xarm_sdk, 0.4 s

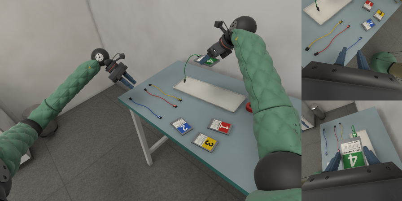R 951 324 268, -2 68 -74, 100 2 -1, 69. L 654 567 176, 38 -51 -77, -80 -59 0, 32. Camera 332 -143 671, 39 67 -63, 78 -60 -16
right.set_servo_cartesian([951.3, 324.1, 267.7, -179.5, -42.5, 90.7])
right.set_gripper_position(532)
left.set_servo_cartesian([654.3, 567.5, 175.8, -179.7, -39.7, -53.7])
left.set_gripper_position(245)

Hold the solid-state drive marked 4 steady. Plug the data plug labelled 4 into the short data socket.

right.set_servo_cartesian([1003.9, 313.4, 270.3, -180.2, -42.7, 90.2])
right.set_gripper_position(456)
left.set_servo_cartesian([653.9, 568.1, 175.6, -179.7, -39.7, -53.8])
